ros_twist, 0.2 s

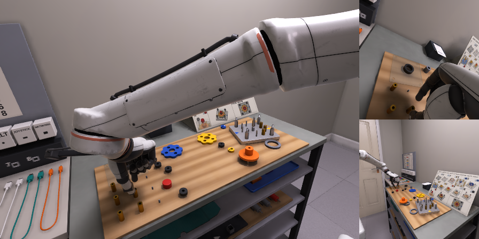R 624 266 864, 3 -2 -100, 76 -64 4, 12, tips 21 43 176, 22 91 178, 9 61 105, -14 57 94, -30 55 84. Base. Camera 187 414 1257, 71 -56 -42, -65 -76 -8

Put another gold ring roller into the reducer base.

twist: {linear: {x: 0.000, y: -0.005, z: -0.020}, angular: {x: 0.00, y: 0.00, z: 0.00}}
gripper: {position: 0.012}
thumb: {thumb_x: 0.000, thumb_y: 0.000, thumb_z: 0.000}
index: {index_x: 0.000, index_y: 0.000, index_z: 0.000}
middle: {middle_x: 0.000, middle_y: 0.000, middle_z: 0.000}
ring: {ring_x: 0.000, ring_y: 0.000, ring_z: 0.000}
little: {little_x: 0.000, little_y: 0.000, little_z: 0.000}
cmd_vel: {linear: {x: 0.000, y: 0.000}, angular: {z: 0.00}}
